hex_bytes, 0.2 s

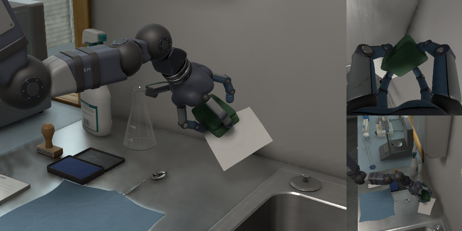R 93 455 1185, 52 73 44, 69 -66 30, 71, tips 0 -44 147, 47 0 147, 0 43 147, -47 0 147. Base. Camera 1498, 0 36 93, 100 0 0

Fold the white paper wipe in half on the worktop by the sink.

7CB81F79962C8B0A2BA618008447F37A38057E88007927F185E7FB7EE800800800
